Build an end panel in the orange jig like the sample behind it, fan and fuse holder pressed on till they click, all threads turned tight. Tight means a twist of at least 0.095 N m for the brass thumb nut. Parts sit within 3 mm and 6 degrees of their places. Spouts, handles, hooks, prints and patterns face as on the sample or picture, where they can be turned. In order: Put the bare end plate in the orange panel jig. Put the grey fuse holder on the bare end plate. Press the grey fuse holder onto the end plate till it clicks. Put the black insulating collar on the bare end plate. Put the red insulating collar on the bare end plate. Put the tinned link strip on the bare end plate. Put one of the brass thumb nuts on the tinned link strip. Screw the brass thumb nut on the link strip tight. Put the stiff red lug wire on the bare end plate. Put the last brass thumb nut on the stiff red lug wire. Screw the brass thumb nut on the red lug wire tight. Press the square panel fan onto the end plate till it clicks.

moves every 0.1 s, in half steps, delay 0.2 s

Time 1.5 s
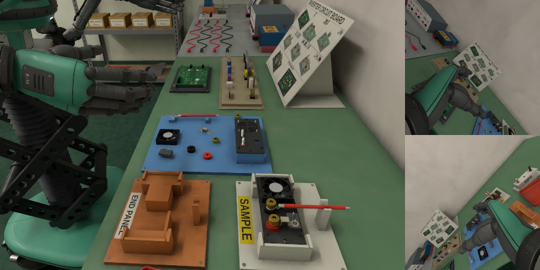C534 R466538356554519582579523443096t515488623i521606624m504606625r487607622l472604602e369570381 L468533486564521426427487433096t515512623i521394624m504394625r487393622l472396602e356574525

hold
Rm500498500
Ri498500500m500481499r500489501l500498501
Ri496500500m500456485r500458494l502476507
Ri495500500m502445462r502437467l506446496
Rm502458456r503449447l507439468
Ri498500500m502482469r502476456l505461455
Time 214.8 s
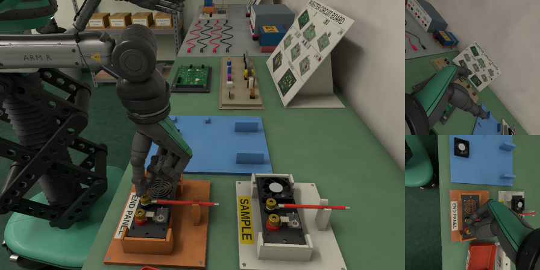C534 R472582335475584452539555574000t513541623i519552624m506544566r490542559l479541553e395521333 L468533486564521426427487433096t515512623i521394624m504394625r487393622l472396602e356575525

R491500501501376503500t502509497i501491497m500500499r500500499l500500499
R492502499500376500500t501505499i500495498m500500497r500501497l500501498
R492504499500374500500t501500500i499500500m500501498r500501498
R491506497500374500500m500500501r499500500l501500500e475514504
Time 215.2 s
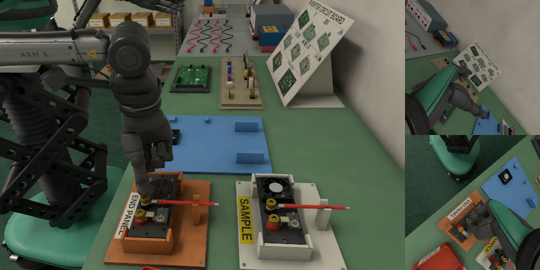C534 R472582335521584450469554578000t513543622i520551624m506544565r490542558l478541553e392521333 L468533486564521426427487433096t515512623i521394624m504394625r487393622l472396602e356575525

R493508495500384500500t501500500r500500502l500499502
R494516498500424500500m500499502r500499502
R496522500499476502500m500500502
R502516505499542502500l501500501
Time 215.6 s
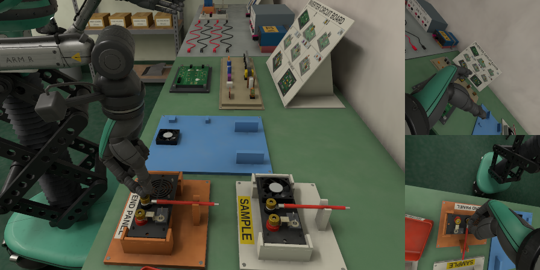C534 R471584335550584478424555535000t512541623i519551624m506544566r490542559l478540554e387523333 L468533486564521426427487433096t515512623i521394624m504394625r487393622l472396602e356575525

R509512505500594500500m500500501
R511508504500622500500r500500501e532502501
R512508502502628501500i500505502e530500500
R511508498502628501500e527500502
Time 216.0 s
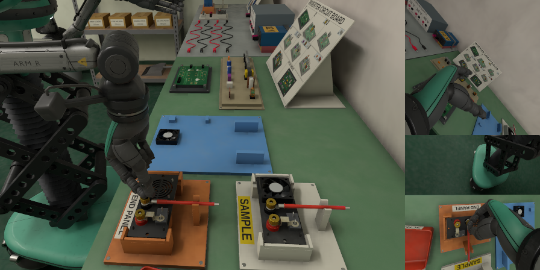C534 R472585336533584456450555567000t512538624i519546622m506544568r490541560l479540555e390524333 L468534487564521426427487433096t515512623i521394624m504394625r487393622l472396602e356574525

R510508495502628501500e523502502
R509506493501628498500e518504503
R507508492501626498500t502503499e507508503
R506508489501626498500e503510503
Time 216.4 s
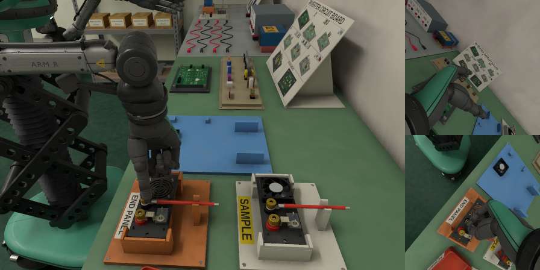C534 R472585335487584447519555581000t512538624i519547622m506544568r490541561l479540555e395523333 L468534487564521426427487433096t515512623i521394624m504394625r487393622l472396602e356574525

R504506489500628500500e499512504
R500506487500628500500e494516504
R498508489500628500500i500506502e487520506
R496508488500628500500e481522506
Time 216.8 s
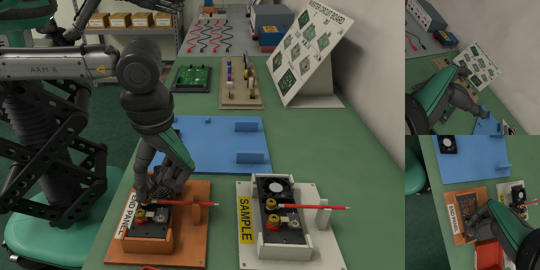C534 R472585334451584475575555538000t512538623i519547622m506544568r490541561l479540555e396525334 L468534486564521426427487433096t515512623i521394624m504394625r487393622l472396602e356574525

R495506490500628500500e478524507
R493506491500626500500t501503499i500506503e473528509
R492506493500626500500e471528510
R489506494500628500500e471520508
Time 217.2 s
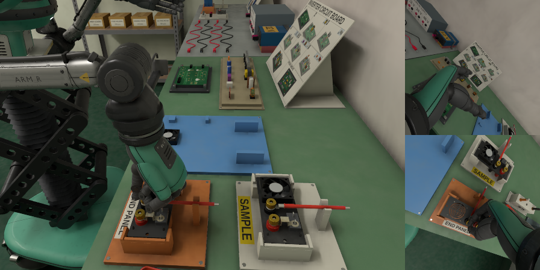C534 R471585334450584522577555468000t512538623i519547622m506544568r490541561l479540555e392530335 L468533486564521426427487433096t515512623i521394624m504394625r487393622l472396602e356575525

R489506496499628502500e471520508
R488506498499628502500e474526514
R489506500499628502500e478534518
R490506505499628502500e483538522
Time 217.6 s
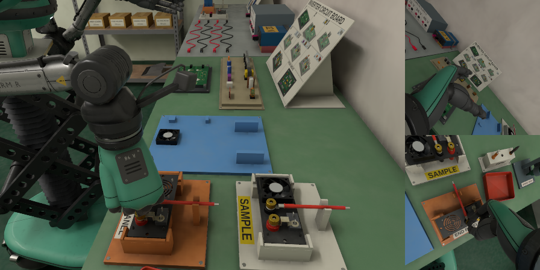C534 R471585334479584551533555423000t512538623i519546622m506544568r490541561l479540555e388533337 L468533486564521426427487433096t515512623i521394624m504394625r487393622l472396602e356574525

R492506505499618502500e490538522
R494506504501578503500e496526516
R499506502501534503500t501503499
hold
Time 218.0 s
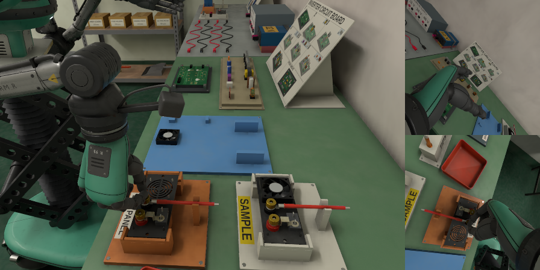C534 R470585335525584549463555425000t512538623i519546622m506544568r490541561l479540555e384542342 L468534487564521426427487433096t515512623i521394624m504394625r487393622l472396602e356574525

R501506498
hold
Ri500507502
R501504498t501502499
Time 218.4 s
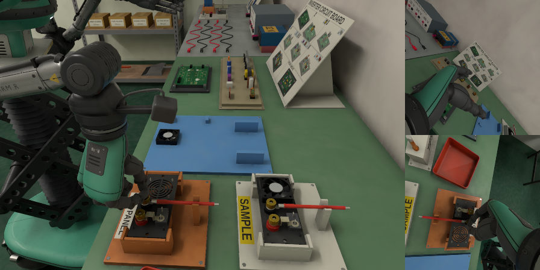C534 R470585335526584548461555426000t512538623i519546622m506544568r490541561l479540555e384542342 L468533487564521426427487433096t515512623i521394624m504394625r487393622l472396602e356574525

R502490501i500507503
R504476501500494500500e501476485
R507478498500454500500t501502500i500504502e503456475
R508490496500408500500t502506499i501495499e508452473
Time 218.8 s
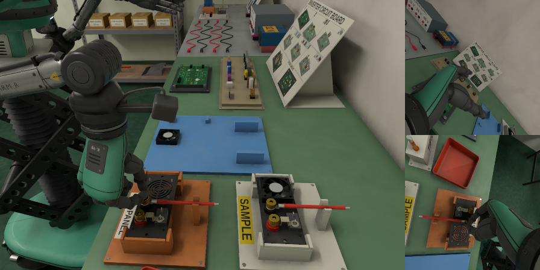C534 R471583335525584549462555426000t512539622i519552624m506544568r490541561l479540555e384540341 L468534486564521426427487433096t515512623i521394624m504394625r487393622l472396602e356574525

R510498497500382500500t502510498i501490497m500500498r500501498l500501499e514460480
R509500499500376500500m500500497r500501497l500501498e519466484
R511498500500374500500t501505499i499496498e520468486
R507500503500374500500t501500500i498501500m500501498r500501498l500500498e522480491
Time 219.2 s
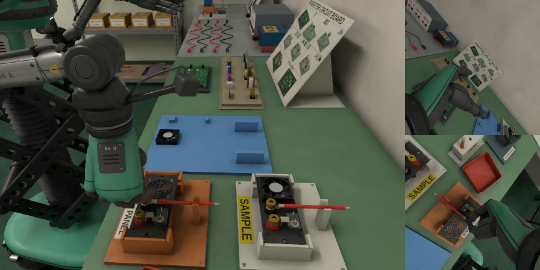C534 R471582335486584553521555419000t513543622i521550624m506544566r490542559l478541554e387532336 L468533486564521426427487433096t515512623i521394624m504394625r487393622l472396602e356574525

R507498505501376498500m500501500r499500500l501500500
R506498507501376498500t501500500m500500502r500499501l500499501
R504500506501376498500r500499502
R504500508498376499500m500499502l500499502
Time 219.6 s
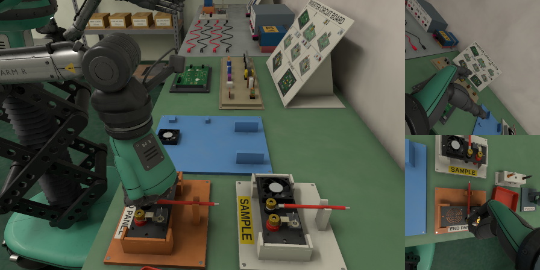C534 R471582334453584529571555456000t513542623i519552625m506545565r490542558l479541553e390528335 L468534486564521426427487433096t515512623i521394624m504394625r487393622l472396602e356574525

R501500509498376499500r500500501e515480495
R500500511500374500500i500498499m500500501r500500501e510480495
R497500507502374501500e506484496
R495500507502376501500e503490497
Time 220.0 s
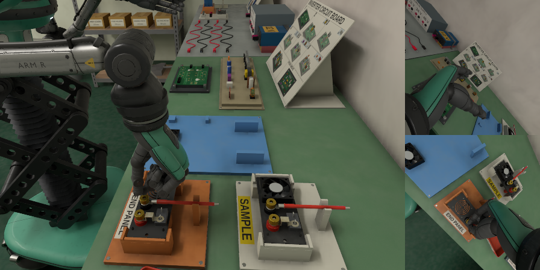C534 R472582334450584477576555535000t513541623i519552625m506544567r490541560l478540555e395523333 L468533486564521426427487433096t515512623i521394624m504394625r487393622l472396602e356574525

R493500506501376498500t502502500e494494498
R493498506501376498500
R492498504500376500500
R490500503499376502500
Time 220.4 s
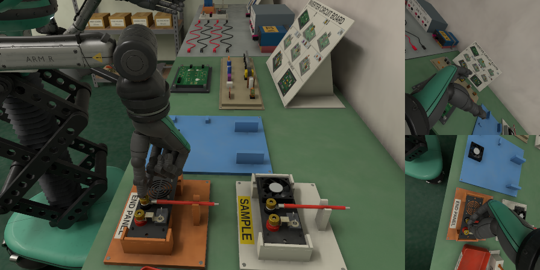C534 R472582334486584447522554581000t513542623i519552625m506544568r490541560l478540555e394522333 L468533486564521426427487433096t515512623i521394624m504394625r487393622l472396602e356574525

R491502501500376500500
R490504498500376500500e477496498
R491506495500374500500
R493508495499382502500e478486496
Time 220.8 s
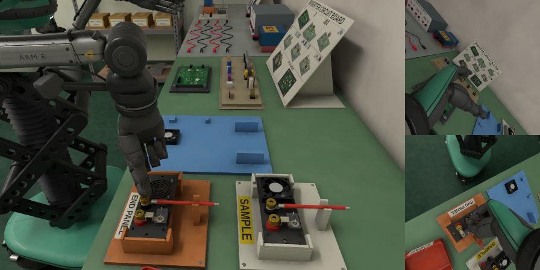C534 R472582335531584455453555569000t513542623i519552625m506544568r490541560l478540555e390522333 L468534486564521426427487433096t515512623i521394624m504394625r487393622l472396602e355574525

R496514499499424502500e489484496
R497520501499476502500
R502516505500542500500i499499500
R509512505502594501500
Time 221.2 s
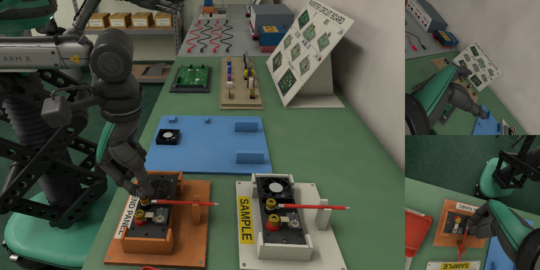C534 R471585336550584478424555534000t513540624i519549623m506544568r490541560l478540555e387520332 L468533486564521426427487433096t515512623i521394624m504394625r487393622l472396602e356574525

R511510504502622501500t502504499
R512508502502628501500i500504502e530498500
R511508500500628500500i500505502e528494500
R510508497500628500500t502505499e521500501
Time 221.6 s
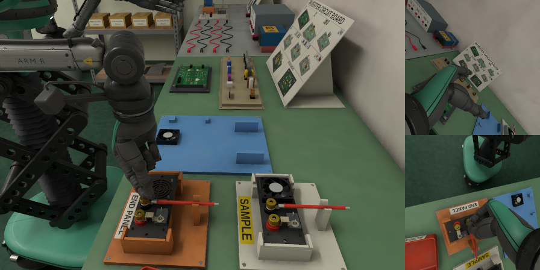C534 R472585336522584450465555576000t512538624i519546622m506544568r490541560l478540555e392521333 L468534487564521426427487433096t515512623i521394624m504394625r487393622l472396602e356574525

R510506495503628499500e516502502
R509506493503626499500
R506506489501626498500t502504498i500506502
R504506489500628500500
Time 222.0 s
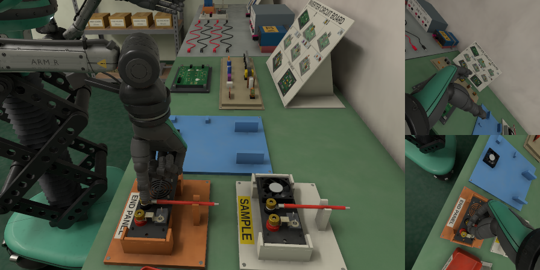C534 R472585335476584451536554576000t512538624i519546622m506544568r490541560l478540555e396520333 L468533486564521426427487433096t515512623i521394624m504394625r487393622l472396602e356574525

R502506490500628500500e493510502
R500506489500628500500e487510501
R496506488500628500500e480516503
R493506489500628500500i500506502e473522505
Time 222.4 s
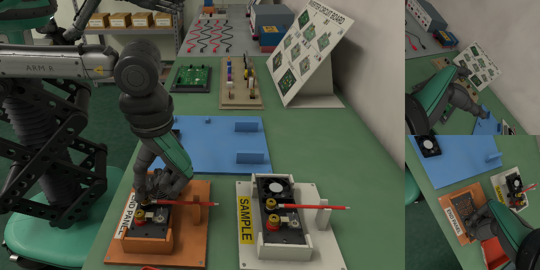C534 R472585334447584487581555521000t512538623i519546622m506544568r490541560l478540555e396522333 L468534486564521426427487433096t515512623i521394624m504394625r487393622l472396602e356575525

R493506491498626499500t501503499e473522505
R492506493498626499500e470524506
R489506494500628500500e469526508
R489506496500628500500
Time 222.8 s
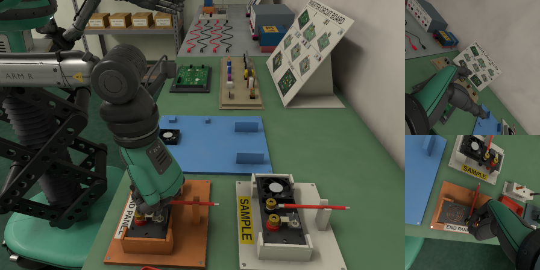C534 R471585334456584532569554452000t512538623i519547622m506544568r490541560l478540555e391526334 L468534486564521426427487433096t515512623i521394624m504394625r487393622l472396602e356575525

R489506500499628502500
R490506503499628502500
R492506505502628501500e481532516
R492506505502620501500e486528516
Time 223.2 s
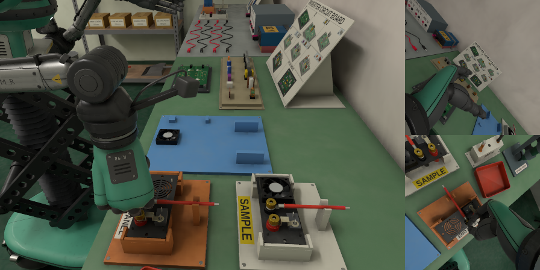C534 R470585334496584554507554416000t512538623i519547622m506544568r490541560l478540555e385533337 L468533486564521426427487433096t515512623i521394624m504394625r487393622l472396602e356575525

R497506503501578503500
R500506500499534502500
hold
hold
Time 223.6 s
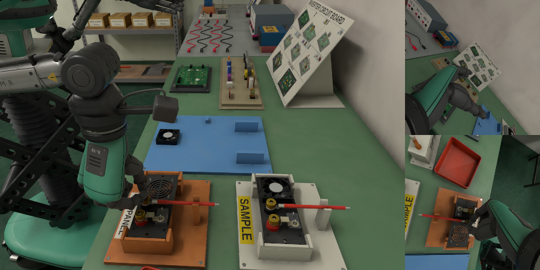C534 R470585335526584548461555426000t512538623i519547622m506544568r490541560l478540555e383536339 L468533487564521426427487433096t515512623i521394624m504394625r487393622l472396602e355574525

Ri500506503
hold
R503500499
R502488501
R504476501499492502500
R506478500493452502500
R509488499489420502500t502506498i501495498
